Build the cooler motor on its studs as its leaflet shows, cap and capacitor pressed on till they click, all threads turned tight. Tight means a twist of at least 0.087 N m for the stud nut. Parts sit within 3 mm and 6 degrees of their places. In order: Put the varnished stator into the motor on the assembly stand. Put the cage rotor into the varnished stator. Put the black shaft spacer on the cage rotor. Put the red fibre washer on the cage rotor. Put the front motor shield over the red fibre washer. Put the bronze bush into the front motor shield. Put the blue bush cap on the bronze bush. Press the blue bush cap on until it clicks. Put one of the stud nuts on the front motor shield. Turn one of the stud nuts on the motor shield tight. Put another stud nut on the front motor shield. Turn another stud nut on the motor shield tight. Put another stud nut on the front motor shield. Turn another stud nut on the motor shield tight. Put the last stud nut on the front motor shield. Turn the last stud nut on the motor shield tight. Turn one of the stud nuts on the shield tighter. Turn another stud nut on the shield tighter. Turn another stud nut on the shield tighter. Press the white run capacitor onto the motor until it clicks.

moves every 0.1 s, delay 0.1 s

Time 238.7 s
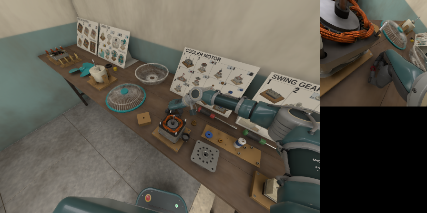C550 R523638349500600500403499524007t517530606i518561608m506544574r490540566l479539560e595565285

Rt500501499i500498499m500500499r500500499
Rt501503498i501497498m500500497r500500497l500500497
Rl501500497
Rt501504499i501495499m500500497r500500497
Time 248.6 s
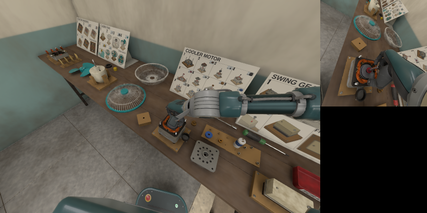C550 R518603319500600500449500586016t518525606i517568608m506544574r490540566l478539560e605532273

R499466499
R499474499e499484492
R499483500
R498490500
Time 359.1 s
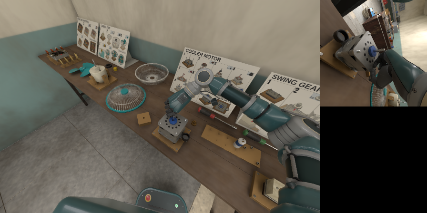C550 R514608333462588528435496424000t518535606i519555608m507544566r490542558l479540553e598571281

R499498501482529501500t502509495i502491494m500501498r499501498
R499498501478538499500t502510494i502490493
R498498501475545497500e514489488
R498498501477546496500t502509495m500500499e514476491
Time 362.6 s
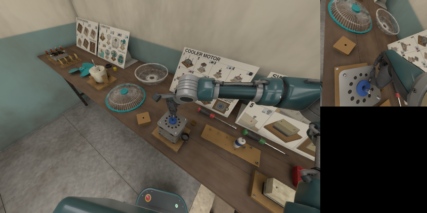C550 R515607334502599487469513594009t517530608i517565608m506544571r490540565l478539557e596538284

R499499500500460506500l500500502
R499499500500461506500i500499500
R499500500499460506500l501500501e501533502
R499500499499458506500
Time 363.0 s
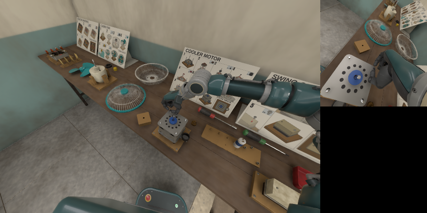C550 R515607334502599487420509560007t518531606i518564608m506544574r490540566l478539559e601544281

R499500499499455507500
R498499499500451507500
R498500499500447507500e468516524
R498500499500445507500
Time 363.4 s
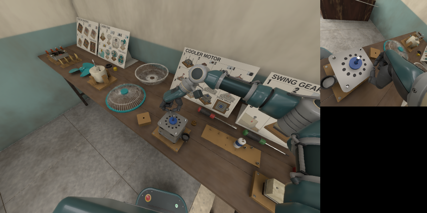C550 R515607334502599487400502499007t518531606i518563608m506544574r491540566l479539560e595557286

R499500499499444508500
R499500498499444507500e451502526
R499500498500444507500
R499500498500444506500e452483519
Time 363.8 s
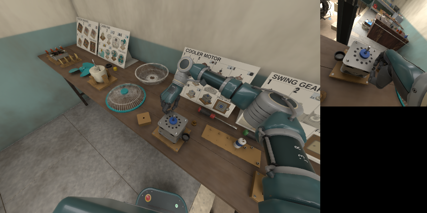C550 R515607333500599487432490427007t518531606i518563608m506544574r490540566l479539560e578560297

R499500498500444506500
R500499499501444506500
R500501498500446505500e461453508
R501499499500465503500
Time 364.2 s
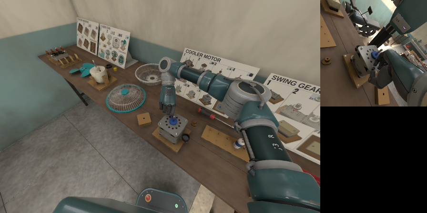C550 R515609332500599487508487401007t518531606i518563608m506544574r490540566l479539560e560553303

R500499499500486501500e489488501
hold
hold
hold
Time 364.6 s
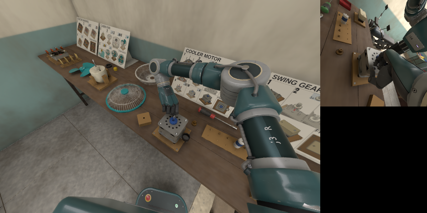C550 R516608333501599487539487409007t518531606i518563608m506544574r491540566l479539560e554543304

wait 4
Rt500504500i501495500
hold
Rt500504500i501495500
Ri500495500
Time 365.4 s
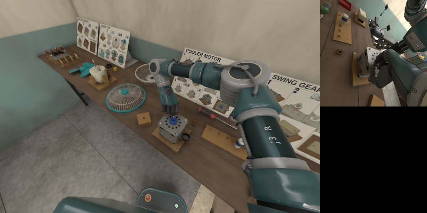C550 R516608333501599487539487409003t518534607i519560608m506544574r490540566l479539560e554543304

Rt500497500i500495500
Rt500501498i500496497m500500499l500500499
Rt501507495i502493494m501500497r500500497l500500497
Rt501512494i502489492
Rt501511494i502488492m500500497r500500497l501500497
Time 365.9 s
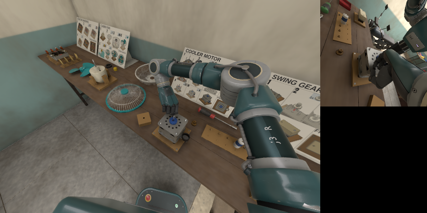C550 R516608333501599487539487409001t518534606i518557608m506544573r491540566l479539559e554543304

Rt501512494i503486492m500500497r499500497l501501498
Rt501510495i502488493m500500497l501501498
Rt501509496i498490495m500500497r500500497l500500498
Rt501510495i501489493m500500497l500500498
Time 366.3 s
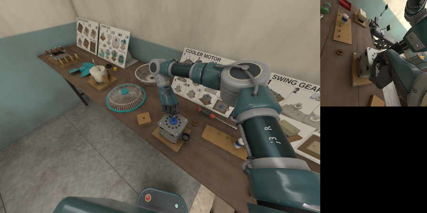C550 R516608333501599487539487409000t517536605i520556608m506544569r490540561l479540555e554543304

R498500500500504499500t502512494i503487492m500500497r500501497l500500498
R498500501500511498500t502512493m500500497l500501498
R497500501500525497500m500500497r500501498
R497500501501541495500m500501498r500501498l500501499e518505497
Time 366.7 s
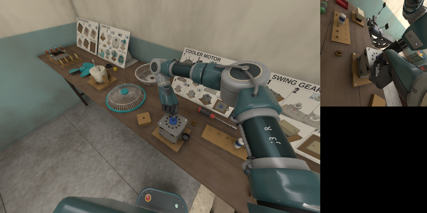C550 R516608333502599487532487406000t517536606i518557608m507544565r490541558l479540553e555544305

R498500501501551493500
R498499501501555492500e537498490
R498499501500556493500r499501499l500501499e545503486
R498499501501556493500
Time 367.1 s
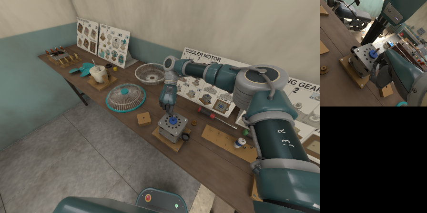C550 R516608333502599487466489407000t518536606i518557608m507545563r490542556l478541552e566544302

R499499501501555493500e547494478
R499499501501555493500
R499499501501556493500e537477474
R499499501501556493500
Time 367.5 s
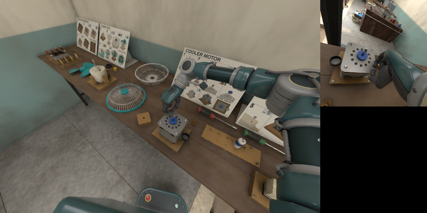C550 R515608333502599487409497460000t519536606i518556608m507545563r490543556l478542551e585542293

R500499501501554493500e517460477
R499500500501551494500e498447483
R499500500501545494500
R500500499500533496500
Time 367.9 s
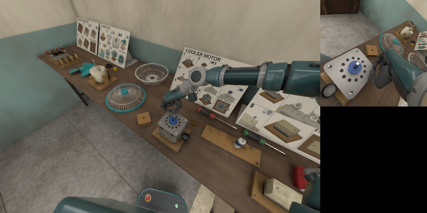C550 R515608334502599487407506536000t520535606i519556608m507545563r490543556l478542551e591524284

R500500499500521497500
R500500499500516497500t499513493r500501500
R500500499500516497500t499509495i502491495
R500501499500516497500t498507496i501493496m500500499e472477498
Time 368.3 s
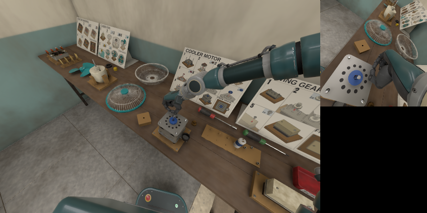C550 R515607334501599487427510568000t520535606i519556608m507545563r490543556l478542551e580506282

R500501498500515497500t498505497i501495497e484488499
R500501498500516498500i501494497e490494500
R500501499500518497500t499507497i501493496e488494500
R500501498500520497500t500508496i502491495m500500501e489496501
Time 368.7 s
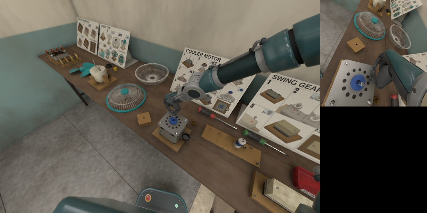C550 R516607334501599487445511583000t518535606i519556608m507545562r490543556l478542551e571498281

R500501498500521497500t500510495i502490494e498502503
R499501499500521497500t500511494i502488493e506509506
R499501499500522497500t501513493i503487492e508514508
R498501498501533495500e507522514
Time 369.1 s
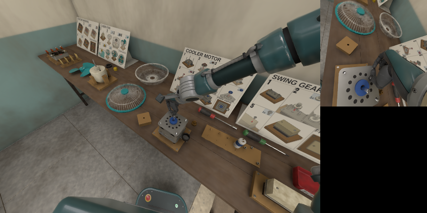C550 R516607334502599487472513595000t518535606i520556608m507545563r490543556l478542551e569498281

R498501498501546493500e502532522
R499501498500554492500i503487492e496540529
R498501498500553493500e491545530
R498501498500535495500e492534521
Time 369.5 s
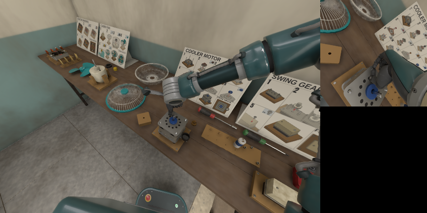C550 R516607334501599488532511594000t517535606i518556608m507545563r490543556l478542551e570510289

hold
R498501498499503499500
hold
hold
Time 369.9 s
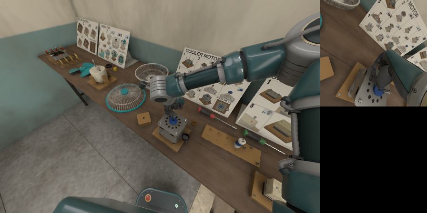C550 R516607334502599488560509580000t517535606i519556608m507545563r490543556l478542551e568518294

R498501498499496501500t501510495i502489494e507506500
R498501499499489502500t501504498i501496498e518511498
R499501499499471504500t500499500i500501500
R499501500499454506500
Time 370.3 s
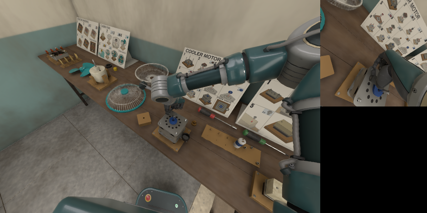C550 R516607334501599487554510583000t517535606i518556608m507545563r490543556l478542551e571520294

R499500499499446507500t500498500i500502500
R500499499499446508500t500497501i500503500
R500499500500451508500t500495502i500504500e536513479
R499499500500457507500t500497500i499504500m500499502r500499502l500499501
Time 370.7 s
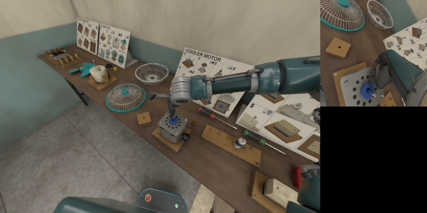C550 R515607333502599486485514598004t517533606i519558608m507545563r490543556l478542551e589525286

R498499500500461506500t500500499m500499506r500498503l500498504
R499499500500463506500t500502499r500498507l501498506
R499499500500465506500m500500506r500500504l501499503e515537497
R499498500500465506500m500500506r500500503l500500502e514552499
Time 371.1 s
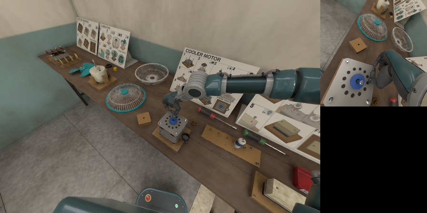C550 R515608334502599487432511572007t517531606i518562608m507544568r490541560l478540554e597531282

R499499500500461506500r500500502l500500502e505562504
R499500500500456506500e493558509
R499500499499452506500r500500502
R499500499499448507500r500500502l501500501
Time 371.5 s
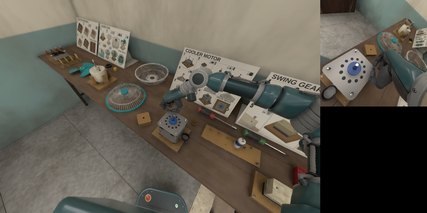C550 R515608334502599487403505524006t517532606i518563608m507544573r490541563l478540557e599554283

R498500499500445508500
R498500498500444508500r500499501l500500501e457506528
R498500498500444507500r500499501l500499501e452495529
R499499499500444506500
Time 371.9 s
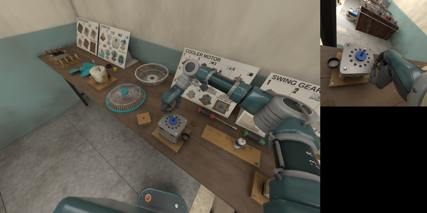C550 R515608333500599487414494449006t517532606i518563608m507544574r490541565l479540558e585562293

R499500499500444506500e450487522
R499500499500444506500e450472520
R499499500500444506500
R500500500501444506500
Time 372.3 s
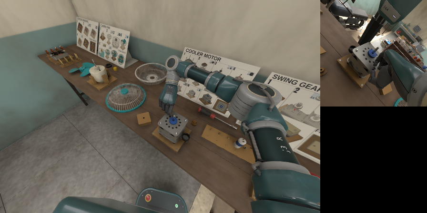C550 R515608333500599486480487403006t517532606i518563608m507544574r490540566l478539559e565555302

R501501500501457504500e469464505
R501499500500478501500
hold
hold
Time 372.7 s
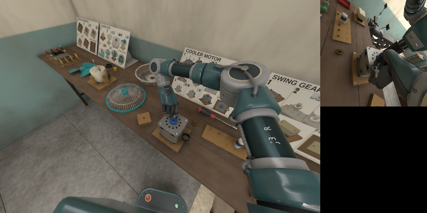C550 R516608333501599486539487409006t517532606i518563608m507544574r490540566l478539559e554544305

R500499500501500499500
R499499499t500504500i501494499
R499499499501501500500
R499500499500503499500
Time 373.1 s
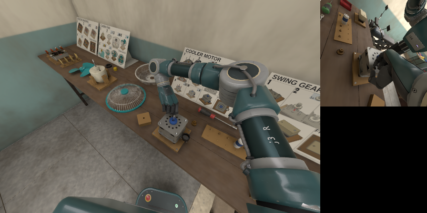C550 R516608333502599487540487409005t517533606i518561608m507544574r490540566l478539559e553543304

R500500499500507499500t500502500i500500499
R499500500500519497500
R499500500501537495500t500502501i500501500e516503497
R499500499501550493500t500502500
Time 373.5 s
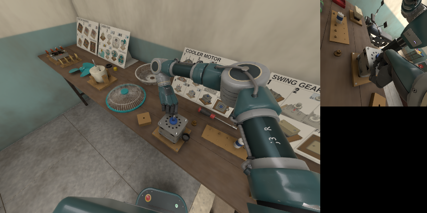C550 R516608333502599487526487404000t517536606i518560608m507544574r490540566l478539559e555544304

R500499498501555493500t500502500e537500492
R499499498501555493500t500500499i500497499e545504487
R499498499501556493500t501506496i501492496m500500498r500500498l501501498
R499499499500556493500t502511493i502488493m500500497r500500497
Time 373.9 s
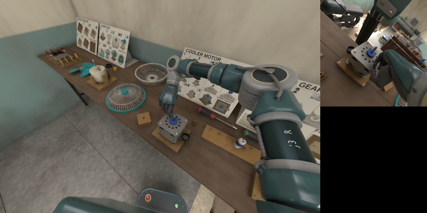C550 R516608333502599487452490413000t517537607i518560608m507544574r490540566l478539559e570544300

R499499499501555493500t502512492i502489493m500500497l501500497
R499499499501555493500t502513492i502488493m500500497r500500497l500500498
R499499499501556493500m500500497r500500497l500500498
R499499499501553493500i502489494m500500497l500500498e521465477
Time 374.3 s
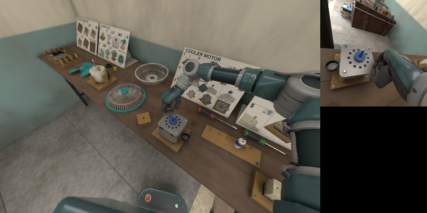C550 R515608333502599487406498466000t517537606i518558607m507544571r490540563l479539557e589541290

R499499499502547493500m500500497r500500497l501501498
R498500499502542494500
R498500499501533495500m500500497r500501497l500501498
R498500499500523497500e477459497
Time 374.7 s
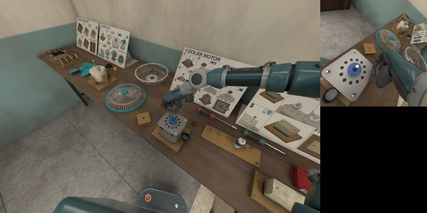C550 R515608334502599487411507546000t517537606i518558607m507544567r490540559l479540554e592524283

R498500499501518497500
R498501499501516497500m500501498r500501498l500501498
R498501499500516496500
R499501499500516496500e463471499
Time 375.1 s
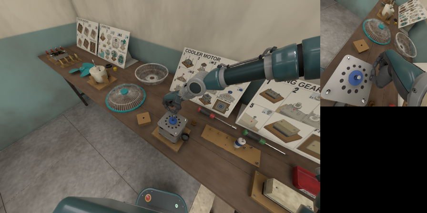C550 R515607334500599487429509570000t517537606i519557607m507544564r490541557l478541552e581507282

R499501499500516496500r499502499e474482499
R499501499500517497500e483490499
R499501499500518496500e487494500
R498501499501519496500e494499502
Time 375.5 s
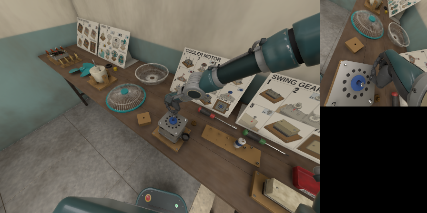C550 R516607334500599486449512585000t517537606i519557607m507545563r490543556l478542551e570498281

R498501499501519496500e502505505
R498501499501519496500e505510507
R498501499501527495500e505516511
R497501499501541493500e503526518
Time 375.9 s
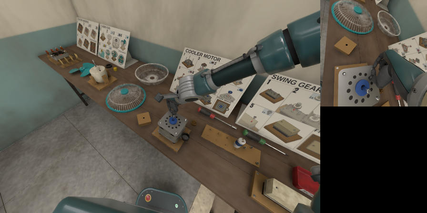C550 R516607334501599487476513596000t517537606i518557607m507545563r490543556l478542551e570499282

R497501500501551492500e497536526
R497501500500554492500e491544531
R497501500500543493500e490539526
R497501500500522496500
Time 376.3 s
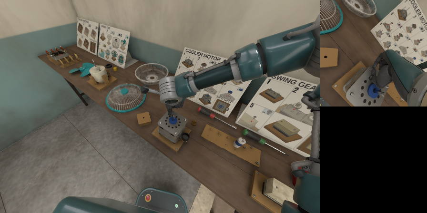C550 R516607334501599487543511589000t516537606i518558607m507545563r490543556l478542551e569512292

hold
hold
R498501500500495499500t503511494i502492495e505506501
R498501500500488500500t501504498i501497498e515512499
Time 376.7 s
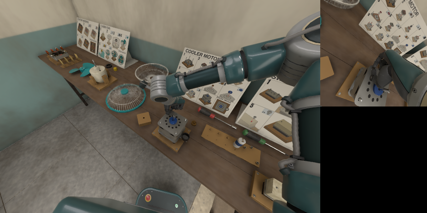C550 R516607333501599487561510579000t516537606i518558607m507545563r490543556l478542551e568517295

R498501501499471503500t500499500i500501500
R499501501499454506500t500498500
R500500500499445507500t500498500i499502500
R500500500500445507500t500497501i499503500e545514477
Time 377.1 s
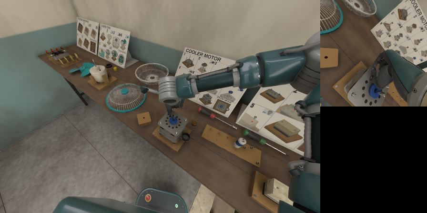C550 R516607333501599487526513596001t516535606i519558607m507545563r490543556l478542551e580521291

R500499500500451507500
R499499500500457506500t500498500
R499499500500460506500i500501500m500499502r500499502l500499501
R499499500501462506500t501499500m500499506r500498504l500498504
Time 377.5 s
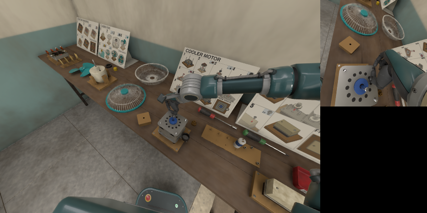C550 R515607333502599486456513589005t516532606i518561607m507545563r490543556l478542551e594527283

R499499500501464506500r501497505l501497504e514535497
R498500500500464505500m500500506r500499506l501499505e511549501
R498500500500461505500t501500500m499500506r500500504e504561505
R499500500500457506500r500500504l500500503e495558508
